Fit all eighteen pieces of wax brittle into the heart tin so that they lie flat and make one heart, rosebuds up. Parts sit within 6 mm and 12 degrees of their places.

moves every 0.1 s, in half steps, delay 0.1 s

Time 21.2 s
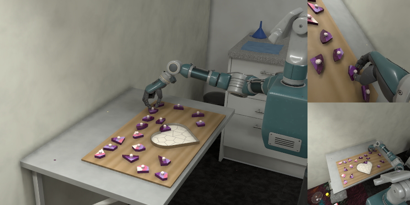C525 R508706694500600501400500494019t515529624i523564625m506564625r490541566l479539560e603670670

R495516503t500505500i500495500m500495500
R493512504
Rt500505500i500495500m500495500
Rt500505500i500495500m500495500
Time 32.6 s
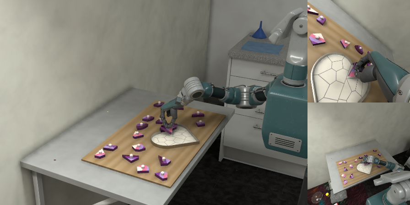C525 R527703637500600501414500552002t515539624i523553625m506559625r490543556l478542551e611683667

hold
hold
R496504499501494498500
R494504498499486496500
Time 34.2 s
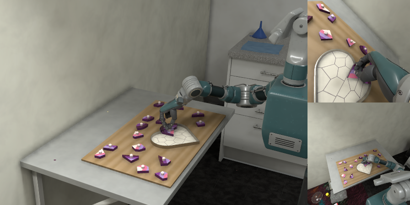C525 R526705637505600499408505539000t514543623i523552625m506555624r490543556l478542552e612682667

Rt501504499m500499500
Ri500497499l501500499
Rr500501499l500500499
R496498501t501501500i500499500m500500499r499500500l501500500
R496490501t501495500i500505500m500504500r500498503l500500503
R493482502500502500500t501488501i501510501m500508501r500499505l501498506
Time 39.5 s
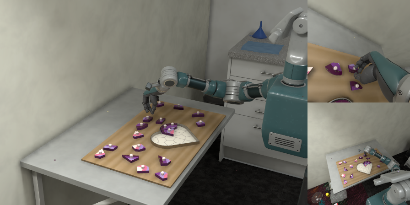C525 R505699665499600501432499573006t515534624i524559626m506551625r490541565l478539559e596676663

Rt500506500i500494500
Rt500505500i500494500
Rt500497500i500504500m500509500
R495504503500502500500t500490500i500514500m500514500
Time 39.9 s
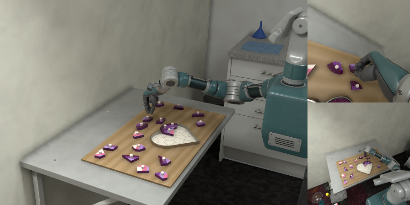C525 R505699664499600501430499572000t515539624i524553626m506552625r490540566l478539560e597676664

R491508510500508500500
R484522522500520500500i500507499
R478532529500528500500
R481528524500524500500
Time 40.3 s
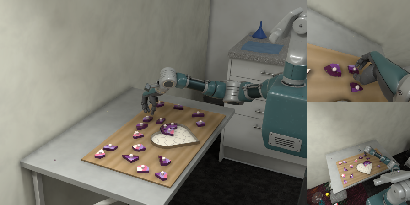C525 R504702668499600501439499580020t515530625i524565625m506564625r490540566l478539560e595677662

R486518513500514500500
hold
R493506502
hold
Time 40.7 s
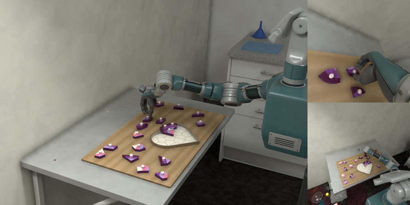C525 R502704670499600501444499583020t515530625i524565625m506564625r490540566l478539560e593677661

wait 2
R494512500
R494520500498502499500
R494524498
R494520500t500504500i500499501m500497500
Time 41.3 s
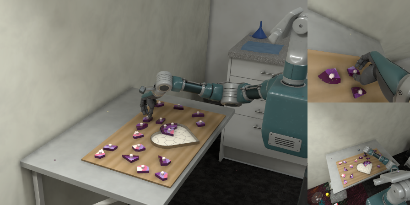C525 R502705670499600501445499583020t515530625i524565625m506564625r490540566l478539560e593678660

R494516500t500506500i500497501m500495500
R496512501i500496500
Rt500501499i500498499m500496500
Rt501505499i500496499m501500500
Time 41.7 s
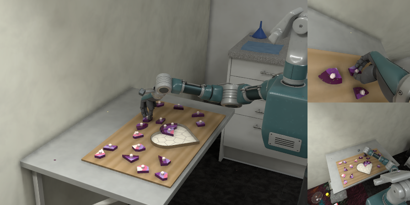C525 R502708670499600500445499584015t515532625i524564626m506560625r490540566l478539560e593679660

Rt501509497i499494498m500499499r500500497l501500498
Rt501511497
Rt501510497r500500497l501500497
Ri499493498r500500497
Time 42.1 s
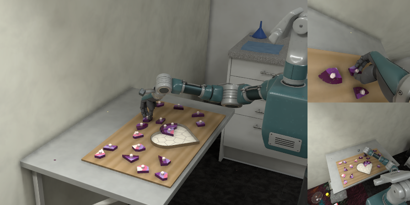C525 R502708670499600500445499584014t514533625i524564626m506558624r490540563l479539558e594679660

Rl501500498
Rr500500497l500500498
hold
Rr500501497l500500498
hold
Rr500501498l500501498
R494506500
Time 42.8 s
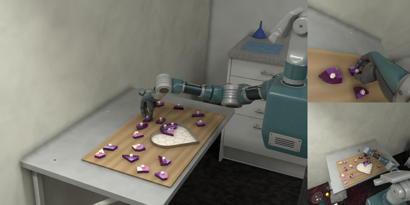C525 R502708670499600500445499584014t514533624i524564626m506558624r490541558l479540553e594679660

R494506500501498498500r499501498l500501498
hold
hold
Rr500502499l500501499
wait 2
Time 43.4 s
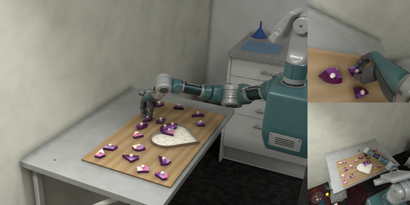C525 R502708670500600501444499583013t514533624i524564626m506558624r490543556l478542551e593679660

R494504500t502508498r500500501l500500501
R494502500t502504499i499496499m500502501r500498504l500500503
Rt501498500i499499500m500505501r500498507l501498506
R496502501t501497500i499500500m500506501r500498508l501498507
R496502501t501496500
Rr500499503l501499503
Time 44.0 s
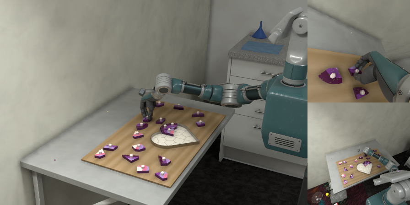C525 R502708670500600501444499583017t514532624i523564626m506562625r490541562l478540556e593678660

Rt500499500r500500502l500500501
Rt500504500i500496500m500497500r500500501l500500501
R494504500t500506500i500494500m500495500
R494506500i500494500
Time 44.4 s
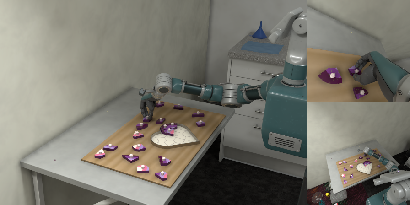C525 R502708670500600501444499583016t515531625i523562626m506562625r490540566l478539560e593678660

Rt500501500i500498499m500495500
Rt501500499m500495500
Rm500495500
Rm500495500
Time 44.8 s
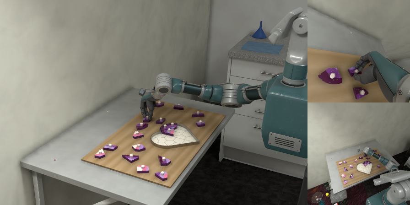C525 R502708670500600501444499583014t514530625i524562626m506556625r490540566l478539560e593678660

Rm500495500
Rt501505499i500498499m500500499
Rt501510498i499496499m500499498r500500497l501500498
Rt501511497m500499498
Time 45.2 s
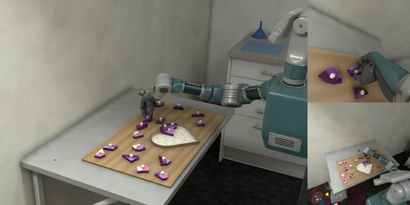C525 R502708670500600501444499583012t515530624i524561625m506554624r490540565l479539559e593678660

Rt501509498r500500497l501500497
Rt502509498r500500497l501500497
hold
Rr500500497l500500498
Rr500500497l500500498
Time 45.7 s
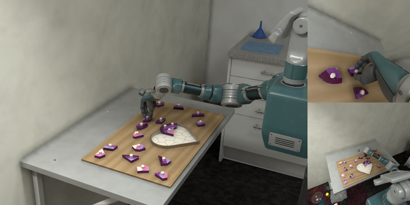C525 R502708670500600501444499583012t514531624i523562626m506554624r490540561l479539555e593678660

hold
Rr500500498l500500498
R496502501t501507498i500496499m500501500r500500501l500500501
R496500501t501503499i500499499m500505501r500500502l500500503
R494500500500502500500t501499500i500501500m500508501r500500506
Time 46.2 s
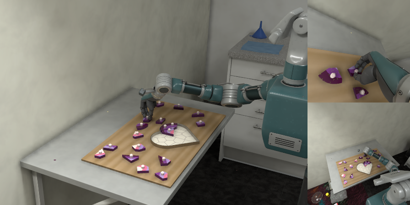C525 R502707670500600501444499583009t514533624i523561625m506554624r490540558l479539553e593678660

R492500498t500496501i500502500
R495502497500502500500r500500504l500500502
hold
Rr500500502l500500502
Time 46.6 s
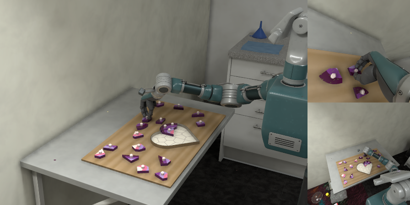C525 R502707669500600501445499584015t515531624i523562625m506562625r490540565l478539557e593678660

Rt500503500i500498500m500498500l501500502
Rt500504499i500499500m500499500
R494504500t501508498i500497499m500497499r500500498l500500499
Rt500501500i500501500m501500500r499500500l500500501
Rt500503500i500499500m500498500r500500499l500500499
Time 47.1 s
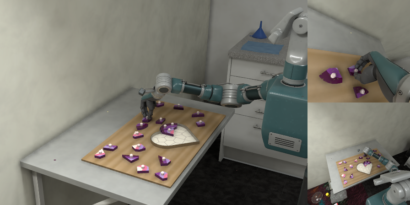C525 R502707669500600501445499584009t515536623i524560625m506560625r490540565l479539558e593678660

Rt500504499i499497499m500498499r500500497l500500498
hold
R494506500r500500497l501500497
R494510500i500497500m500499500r500500497
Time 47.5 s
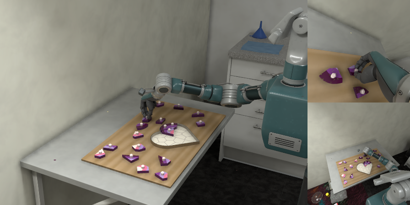C525 R502707669500600501445499584007t515537623i523560625m506558624r490540563l478539557e593678660

Rl501501498
Rt501504499r500501498l500501498
Rm500499500r500501498
Rt502505499i499496499r500501498l500501498
Rr500501498
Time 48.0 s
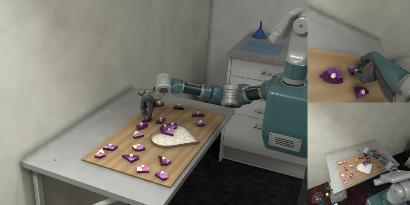C525 R502707669499600501445499584006t515537623i523560625m506557624r490541558l479541553e593679660

Rt502506499m500498500r499501498l500501498
hold
R496506501
R496504501m500498499r500501499
R496498501
R494488500
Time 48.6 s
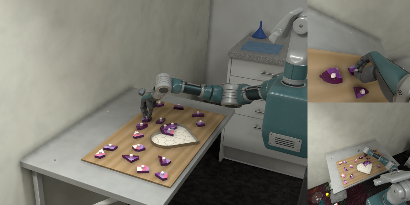C525 R502707669500600501445499584005t515538624i523560626m506557624r490542557l478542551e593678660

R494474498500496500500i499495498r500501499
R495466495500490500500t501503499m500499500r500501500
R501468490500476500500i500499500m500501501r500500501l500499501
R503476482500460500500t499499500m500500501r500499502l500499502e546488535
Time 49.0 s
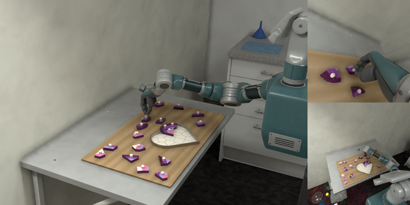C525 R502701668500600501439499579000t516542623i523555624m506555624r490543557l478541551e594676661

R505488472500444500500t499496501i501502501m500500501r500497509l501498508e557490540
R504498478500458500500t499499502i501498501m500497501r500498509
Ri501497501m500496501
R494504498498498499500t500503501i500496500m500495500
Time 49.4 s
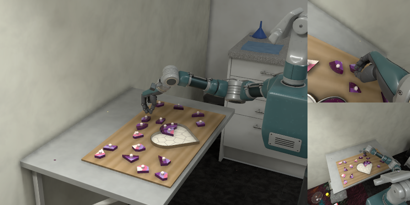C525 R504699664499600501420499560000t515540624i524555626m506553626r490540566l479539559e599675665

R494504500t500502499m500499499
Rt500507498i499496499m500497499r500500499l500500499
R496504499500500500500t501509497i499495499m500496498r500500498l500500498
R496504501500502500500t501506498i499498499m500498499
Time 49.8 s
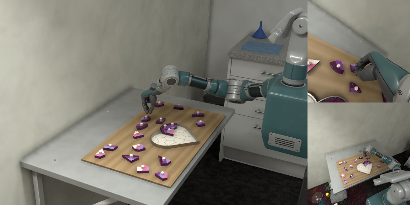C525 R504699664500600500420500560000t515542624i524552625m506552625r490540566l479539559e599675665

R492504506500506500500t500496500i500505500m500505500l501500500
R485514517500520500500t500488500i501511500m500512500r500500501l500500501
R478526529500536500500t500487500i501511500m500512500r500500502l500500502
R476530529500536500500i500508500
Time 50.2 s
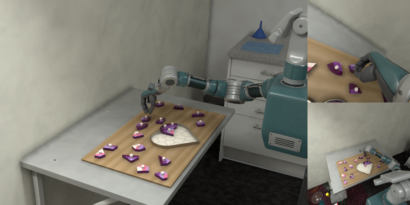C525 R503701667499600500429499570012t515534624i524561625m506561625r490540565l479539559e596676663

R482522520500524500500
R489514509500512500500
hold
Rt500499501
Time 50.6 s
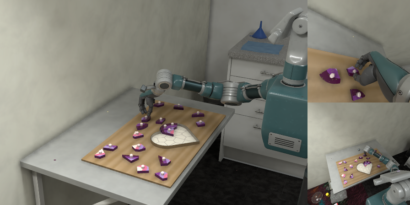C525 R501704670499600500437499578020t515530624i524564625m506564625r490540566l479539560e593677661

hold
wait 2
R494512500501500498500
R492520500t500503500i500498500m500498500
R492522500t500505499i500499500m500499500r500500499l500500499
